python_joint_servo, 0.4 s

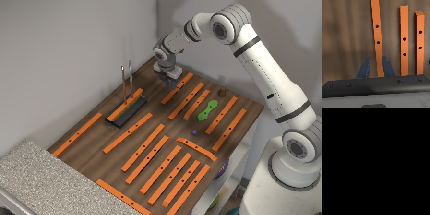R joints 18 50 88 -18 42 -88, 629 -235 58, -3 -21 -98, -99 12 1, 28. Torso joints 506. Base. Camera 106 820 1168, 32 -60 -73, -88 -48 0
arm.servo_j([0.317, 0.870, 1.536, -0.316, 0.727, -1.537])
arm.gripper.move(0.028)
torso.move(0.506)
base.move(0.000, 0.000, 0.000)

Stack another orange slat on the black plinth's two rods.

arm.servo_j([0.486, 0.913, 1.445, -0.004, 0.784, -1.942])
